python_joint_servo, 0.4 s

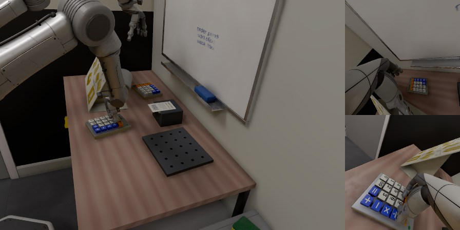R joints 121 26 -145 103 46 17 63, 593 28 797, -2 -12 -99, 13 98 -12, 11, tips 16 30 122, 19 68 121, 7 47 80, -10 43 71. L joints 116 41 -96 47 -91 81 -122, 799 162 1114, 0 0 -100, -87 -49 0, 104, tips 9 10 133, 25 -112 135, 6 -113 135, -11 -113 131. Torso joints 570. Base. Camera 214 -817 1379, 56 65 -51, 79 -61 8
right.servo_j([2.117, 0.452, -2.537, 1.790, 0.810, 0.294, 1.103])
right.gripper.move(0.011)
right.move_thumb(0.016, 0.030, 0.122)
right.move_index(0.019, 0.068, 0.121)
right.move_middle(0.007, 0.047, 0.080)
right.move_ring(-0.010, 0.043, 0.071)
left.servo_j([2.020, 0.715, -1.672, 0.822, -1.591, 1.420, -2.135])
left.gripper.move(0.104)
left.move_thumb(0.009, 0.010, 0.133)
left.move_index(0.025, -0.112, 0.135)
left.move_middle(0.006, -0.113, 0.135)
left.move_ring(-0.011, -0.113, 0.131)
torso.move(0.570)
base.move(0.000, 0.000, 0.000)

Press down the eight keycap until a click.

right.servo_j([2.088, 0.445, -2.531, 1.779, 0.821, 0.280, 1.079])
right.gripper.move(0.014)
right.move_index(0.017, 0.074, 0.125)
right.move_middle(0.006, 0.047, 0.080)
left.servo_j([2.016, 0.709, -1.672, 0.809, -1.590, 1.418, -2.142])
